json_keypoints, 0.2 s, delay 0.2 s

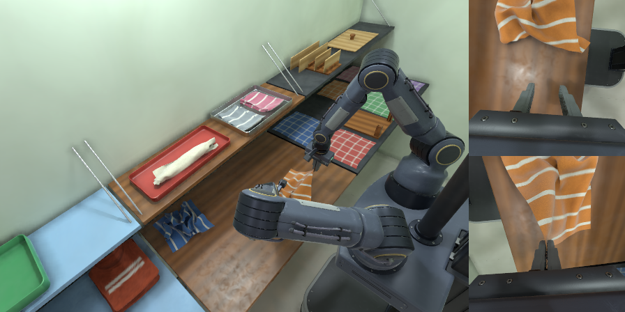R 410 -119 142, 8 -8 -99, 100 1 8, 2. L 399 182 114, 2 -30 -96, -100 -1 -2, 42. Base. Camera 50 659 1013, 55 -48 -69, -72 -69 -10
{"right": {"points": [400.4, -109.3, 261.6, 398.8, -119.1, 141.5, 420.7, -118.8, 143.2]}, "left": {"points": [396.7, 217.1, 228.9, 368.2, 181.3, 113.7, 430.5, 181.9, 115.0]}, "base": [0.0, 0.0, 0.000]}

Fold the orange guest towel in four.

{"right": {"points": [419.3, -83.2, 326.4, 417.2, -110.1, 209.0, 437.1, -109.7, 210.3]}, "left": {"points": [417.7, 242.4, 236.2, 387.0, 185.4, 130.5, 449.3, 185.8, 130.5]}, "base": [0.0, 0.2, 0.000]}
